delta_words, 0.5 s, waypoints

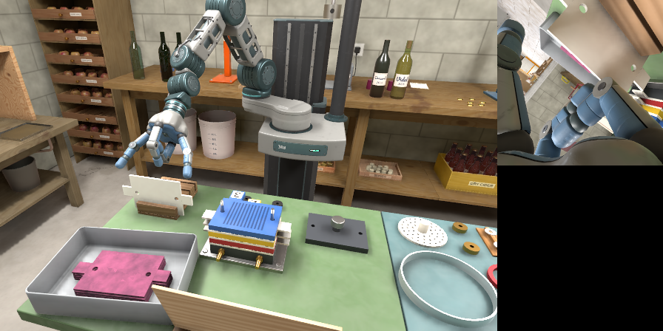R -235 369 668, -20 59 -78, 97 0 -24, 160, tips 0 -94 158, -23 0 97, 0 91 158, 14 0 130. Base. Camera 510, 0 48 88, 100 -1 0

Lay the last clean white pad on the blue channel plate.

R left 1 down 49 tipaway 0t500500499i499500501m500500500r502500498 B500500500
